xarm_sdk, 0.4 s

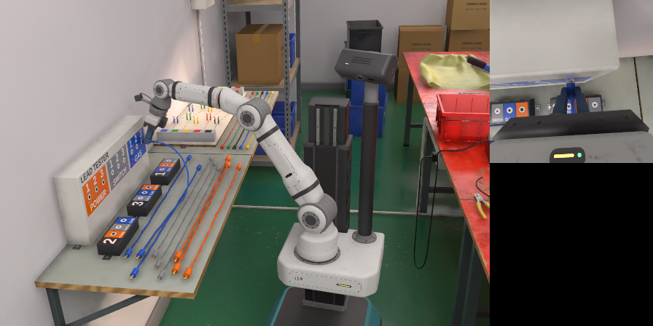R -42 -680 157, 6 -42 -91, -99 -15 0, 14. Base. Camera 1663 315 897, -86 -30 -41, -31 95 -5
arm.set_servo_cartesian([-42.1, -680.4, 157.3, 179.9, -25.1, -81.6])
arm.set_gripper_position(110)
base.move(0.0, 0.0, 0.0)

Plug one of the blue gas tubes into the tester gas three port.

arm.set_servo_cartesian([-39.8, -697.1, 155.6, 179.8, -26.7, -81.6])
arm.set_gripper_position(0)
base.move(-0.1, 0.0, 0.0)
